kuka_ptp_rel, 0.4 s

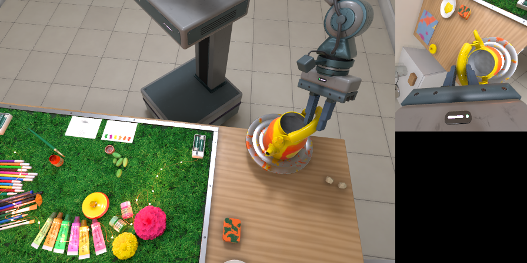R joints -111 51 -31 81 -3 29 104, 123 691 213, 39 41 -83, -2 -89 -45, 24. Torso joints 558. Camera 509 744 720, -27 -36 -89, -79 61 -1

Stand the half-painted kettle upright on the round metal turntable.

PTP_REL {A1 3.63, A2 5.85, A3 2.94, A4 -11.75, A5 0.15, A6 13.81, A7 -3.83}
GRIP(0.0)
